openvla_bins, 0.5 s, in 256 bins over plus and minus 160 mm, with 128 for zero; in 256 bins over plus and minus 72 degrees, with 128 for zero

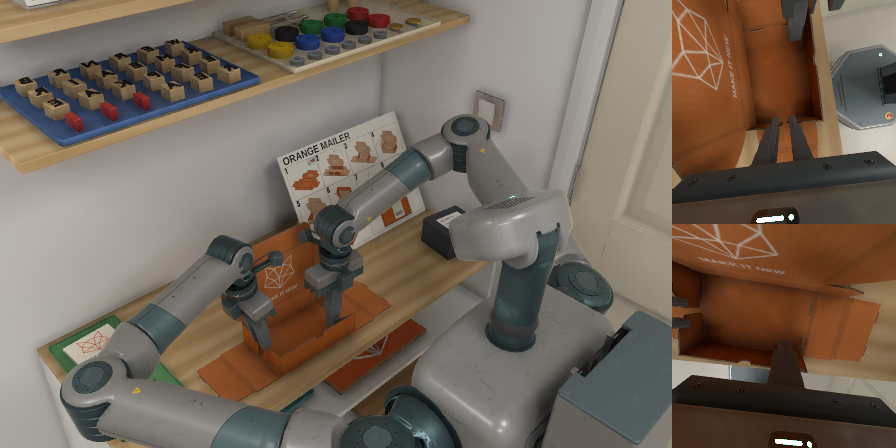R -8 217 1463, -3 82 57, 75 -36 56, 0. L -157 244 1385, 15 70 69, 67 45 -60, 18. Base. Camera 1055, 2 -82 -57

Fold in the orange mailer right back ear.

139 69 173 126 114 144 0 128 128 128 128 128 128 46 128 128 128
